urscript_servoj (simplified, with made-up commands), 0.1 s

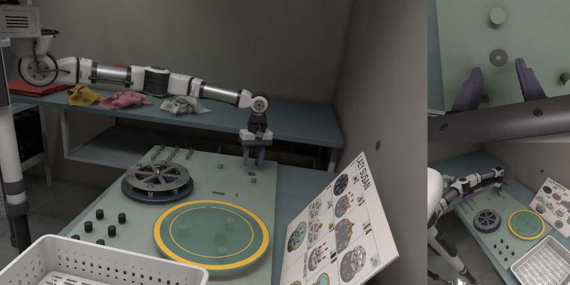R joints 11 83 93 34 91 83 68, 860 -334 61, 0 -1 -100, -92 40 0, 44. Torso joints 642. Base. Camera 39 -1178 579, 56 74 -36, 81 -58 7
servoj([0.1912, 1.4549, 1.6168, 0.5981, 1.5948, 1.4444, 1.1840])
rq_move(152)
set_torso([0.642])
set_base([0.000, 0.000, 0.0000])

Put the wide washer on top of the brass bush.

servoj([0.1946, 1.4549, 1.6171, 0.5937, 1.5959, 1.4426, 1.1869])
set_base([0.000, 0.000, -0.0001])
